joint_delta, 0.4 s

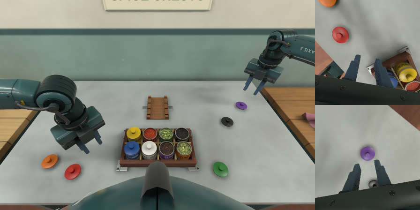R joints 94 43 -108 52 -78 80 -128, 587 -406 105, 0 0 -100, -70 -71 0, 32. L joints 102 57 -112 133 -94 77 -60, 328 201 101, 0 0 -100, 71 -71 1, 32. Torso joints 422. Base. Head 0 46. Camera 110 0 501, 70 0 -72, 0 -100 0

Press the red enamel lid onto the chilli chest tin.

R500499500498500500499500 L466675441557405487401500
